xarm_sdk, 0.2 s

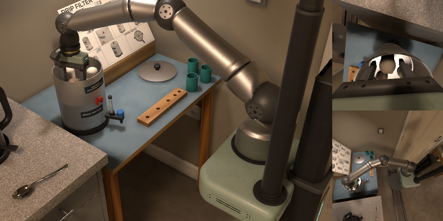R 707 121 994, -3 9 -100, 94 34 1, 60. Base. Camera -284 891 1809, 48 -63 -61, -80 -60 -1
arm.set_servo_cartesian([707.5, 120.7, 993.9, 179.7, -5.3, 109.7])
arm.set_gripper_position(466)
base.move(0.0, 0.0, 0.0)

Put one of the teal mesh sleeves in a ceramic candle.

arm.set_servo_cartesian([707.1, 118.0, 1036.0, 179.6, -5.3, 109.4])
base.move(0.0, 0.2, 0.0)
